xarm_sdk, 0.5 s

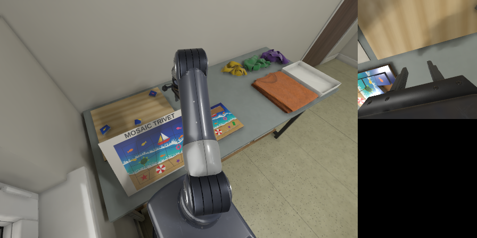R 599 -214 867, -1 -1 -100, 100 2 -1, 53. Base. Head -29 53. Camera 7 117 1590, 53 -29 -80, -48 -88 0
arm.set_servo_cartesian([598.7, -213.8, 866.7, -179.7, 0.4, 91.3])
arm.set_gripper_position(412)
base.move(0.0, 0.0, 0.0)
head.move(-28.9, 52.8)

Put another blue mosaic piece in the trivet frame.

arm.set_servo_cartesian([684.9, -86.8, 869.3, -179.9, 0.2, 99.0])
base.move(0.2, 0.2, 0.0)
